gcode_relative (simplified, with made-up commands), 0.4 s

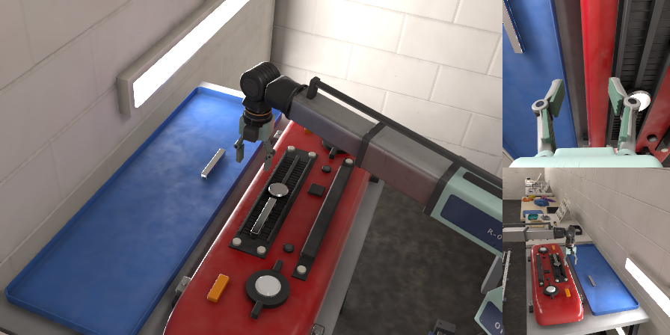R 372 -689 115, 0 0 -100, -66 75 -1, 61. Base. Camera 917 268 1006, -38 -67 -64, -89 45 6

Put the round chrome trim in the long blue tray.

G91 G1 X-14.7 Y65.7 Z4.2
